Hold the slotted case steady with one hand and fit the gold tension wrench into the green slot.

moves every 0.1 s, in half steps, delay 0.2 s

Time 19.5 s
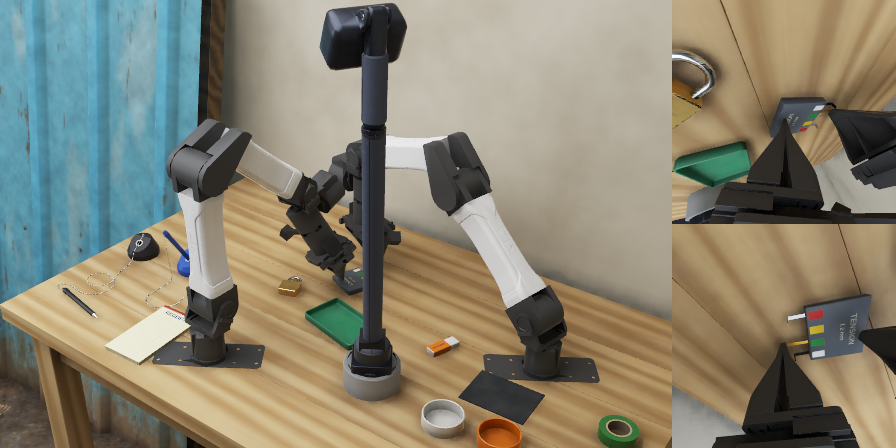C529 R516742640496600507415500448000 L502742628547588498575461554000

hold
R454504475
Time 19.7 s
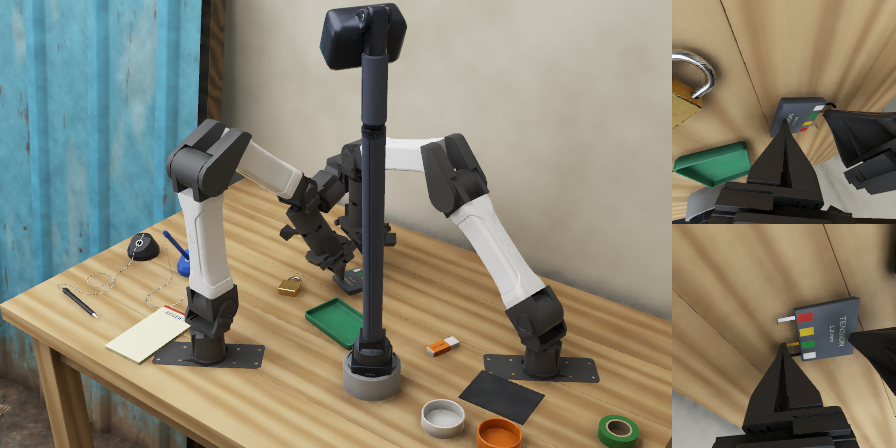C529 R513742638496600507415500448000 L502742628547588498575461554000

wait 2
R484496492497500507500
R507490505501500503513
R508490507
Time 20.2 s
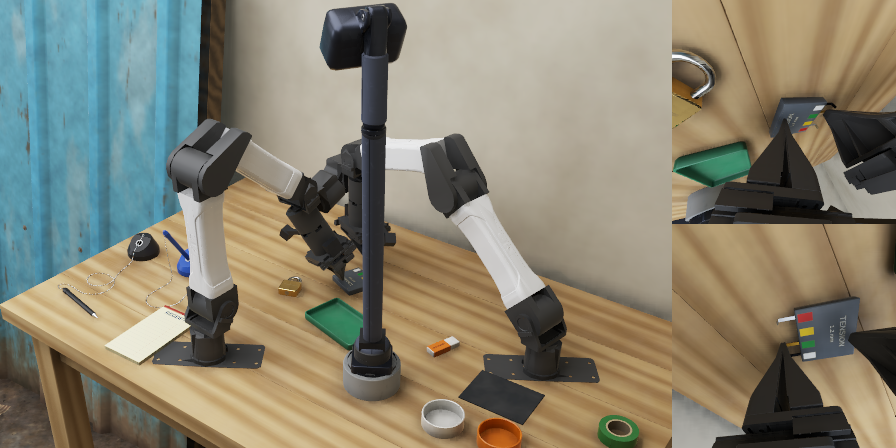C529 R513742638496600507415500448000 L502742628547588498575461554000

hold
R499490504502502505500
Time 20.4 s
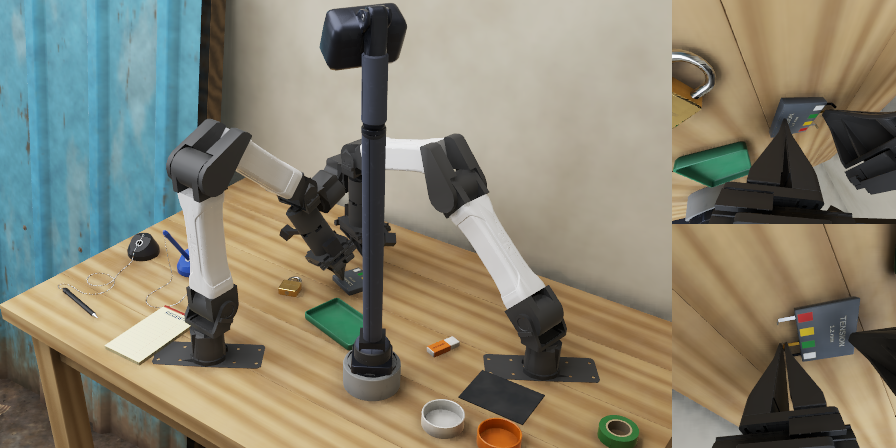C529 R514742638496600507414500448004 L502742628547588498575461554000

R497488503 L407590414461494545500
R497482503 L423574429468494537500
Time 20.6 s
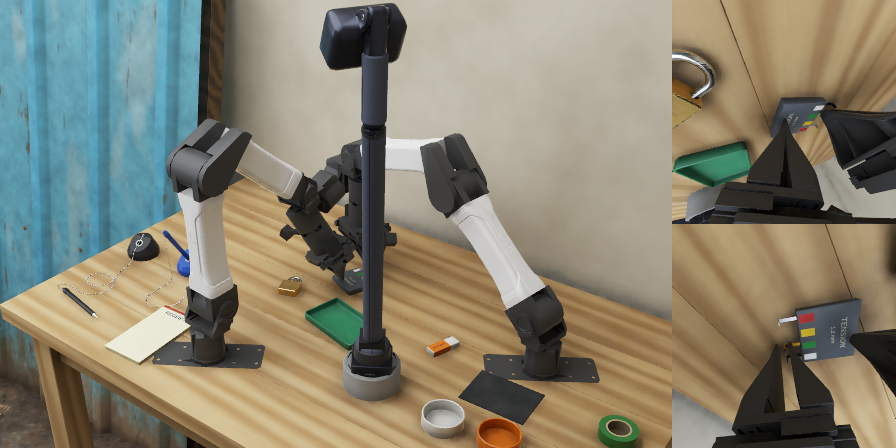C529 R514742639496600507415501448013 L502742628547588498575461554000

R496474505 L442560445474496528500
R493466506 L460542461481496521500
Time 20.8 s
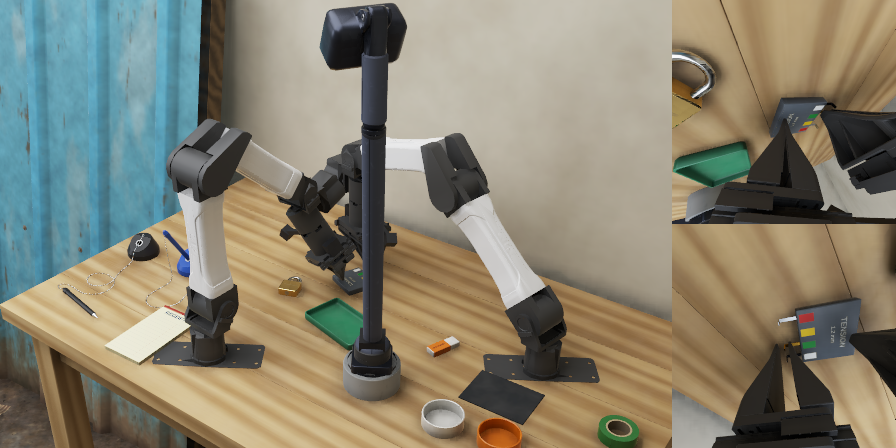C529 R514742638496600508415501448013 L502741628548588498575461553000

R493460508504502506500 L477524476489498513500
R498446506 L488500487495498507500
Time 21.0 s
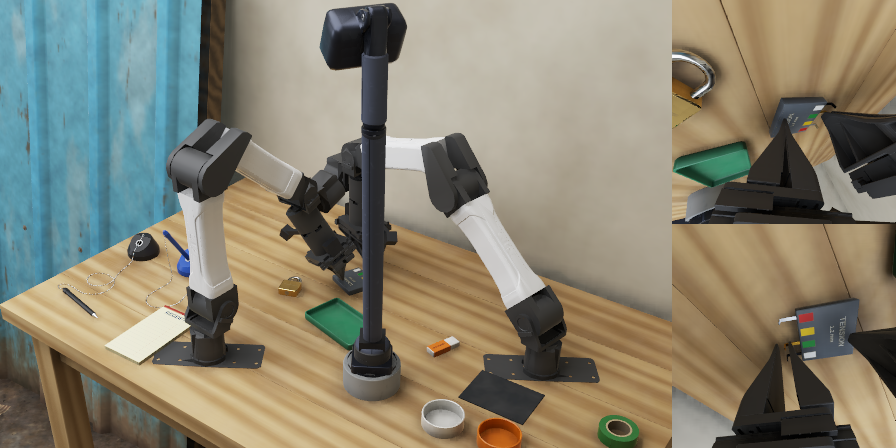C529 R514740638496600507415501448013 L502741629548588498575460553000

R506430507 L496474494499500502500
R518420514 L488444493
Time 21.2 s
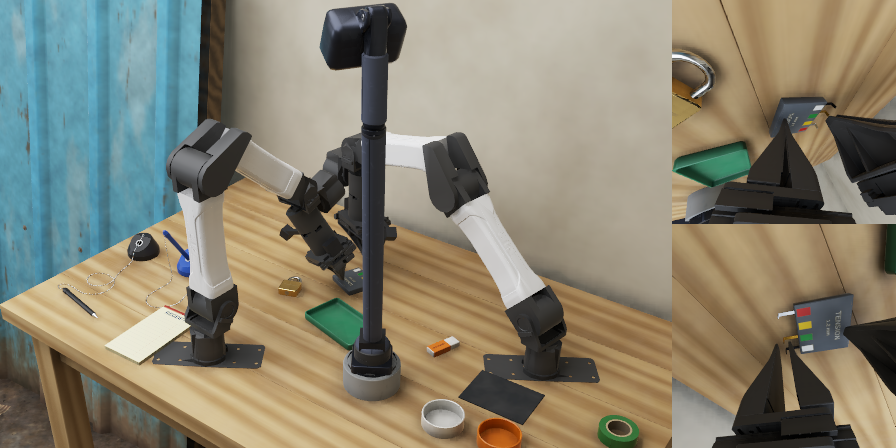C529 R514737639496600508415501448013 L503741629549587499574459553000

R531424519502500505527 L485418494503500499530
R535438520 L486418497503500497500
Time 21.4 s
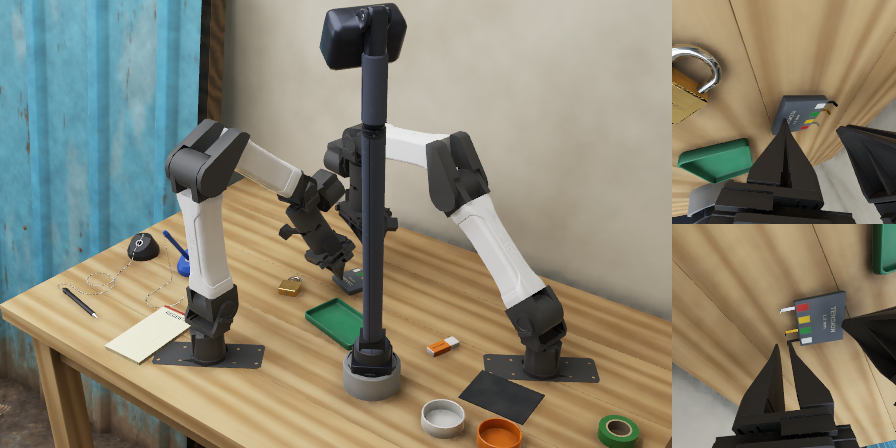C529 R515731639495600508414500448013 L502739628548588497575461554000

R529454518501500503500 L486440497
R517468511 L490468498
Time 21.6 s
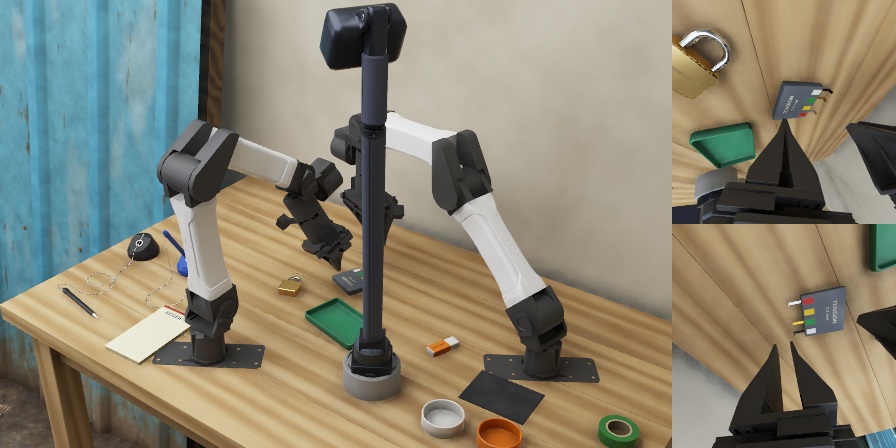C529 R519726641495600508414500448028 L500731627548588498575461553010

hold
hold
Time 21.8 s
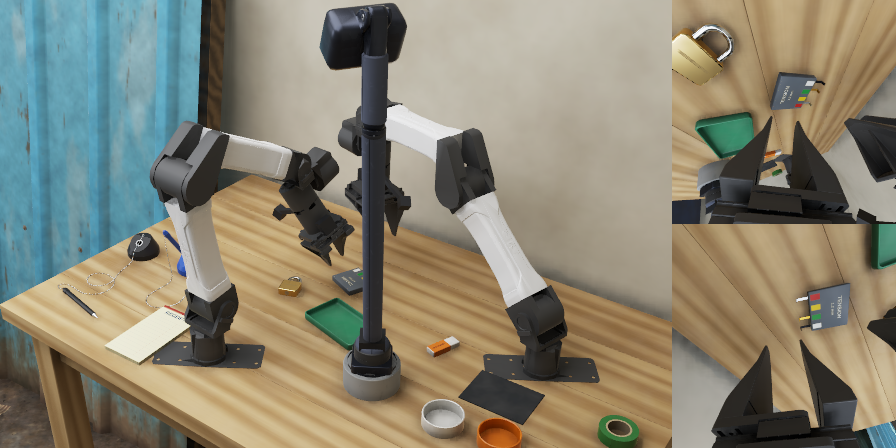C529 R521722643495599509414500448040 L499727626548588498575460553030

hold
hold
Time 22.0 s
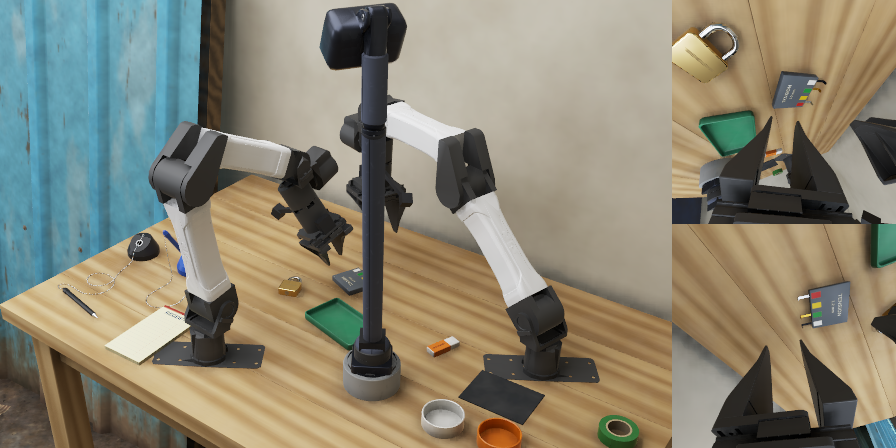C529 R521721643494599509414500449040 L498727626547588498575461554030

hold
hold
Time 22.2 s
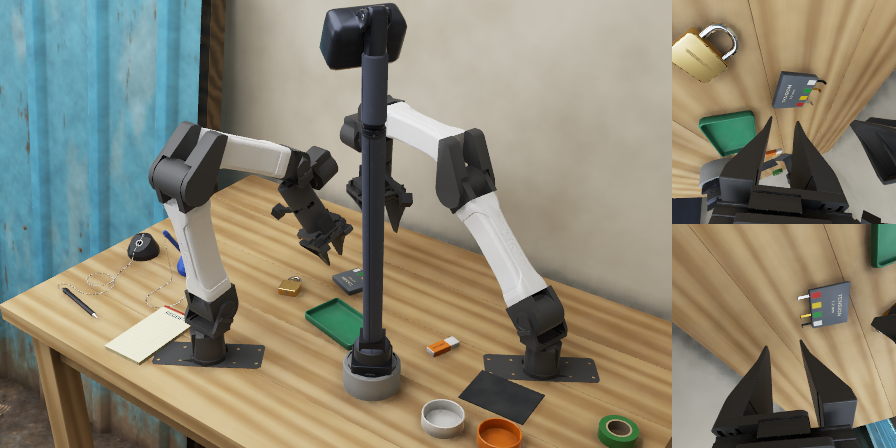C529 R521721643494599509414500449040 L498727626547588498575461554030

hold
hold
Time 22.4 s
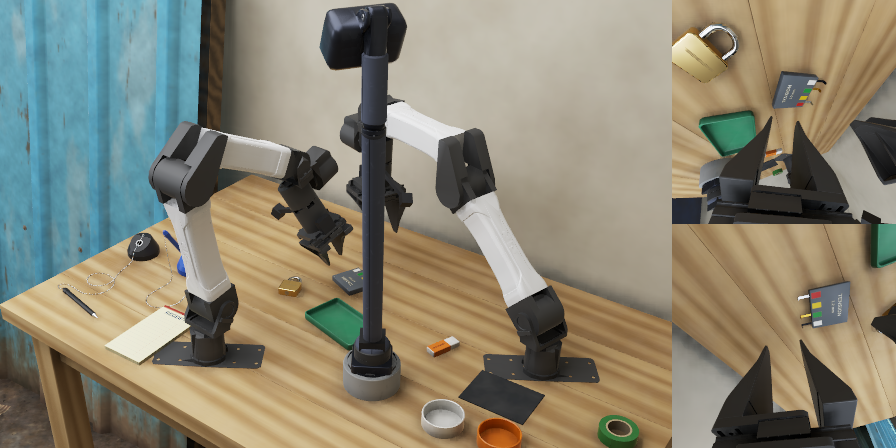C529 R521721643494599509414500449040 L498727626547588498575461554030

hold
hold
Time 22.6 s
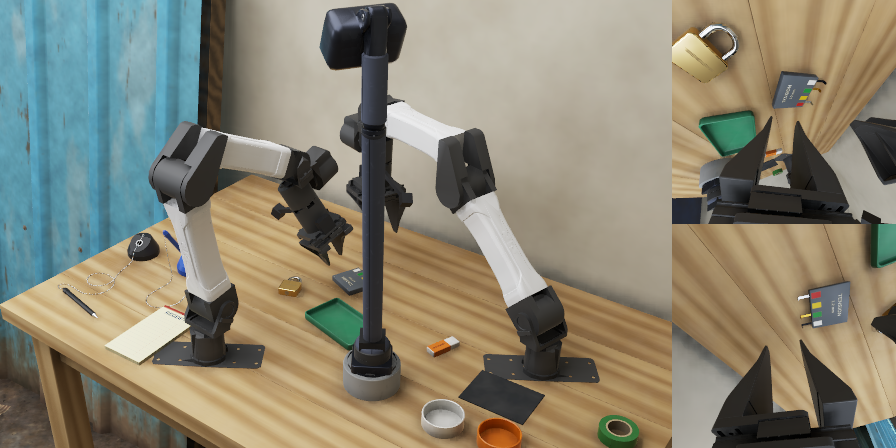C529 R521721643494599509414500449040 L498727626547588498575461554030

done
